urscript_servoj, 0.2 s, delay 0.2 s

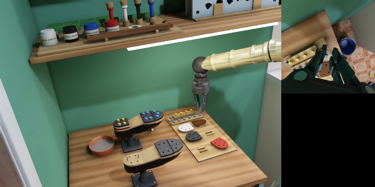R joints 128 18 42 79 -45 -71 79, 866 -107 64, -1 0 -100, -68 -74 1, 19. Torso joints 401. Base. Camera -200 464 792, 86 -20 -46, -28 -96 -10
servoj([2.2275, 0.3186, 0.7340, 1.3729, -0.7857, -1.2374, 1.3780])
rq_move(212)
set_torso([0.401])
set_base([0.000, 0.000, 0.0000])

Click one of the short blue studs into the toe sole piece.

servoj([2.2252, 0.3168, 0.7314, 1.3660, -0.7909, -1.2341, 1.3662])
rq_move(213)
set_base([0.000, 0.000, 0.0002])
